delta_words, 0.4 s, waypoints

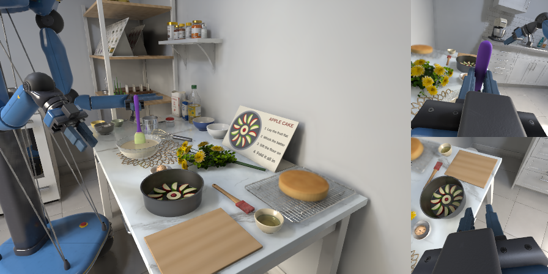R -336 251 642, 65 70 -31, -43 0 -90, 25. L -341 267 1179, 38 -3 -93, -93 -1 -38, 20. Base. Camera 502, 0 34 94, 100 0 0

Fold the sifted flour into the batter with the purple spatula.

R right 0 tipaway 0 L right 25 up 5 near 25 tipaway 14 tipleft 6 close 20 B500500500
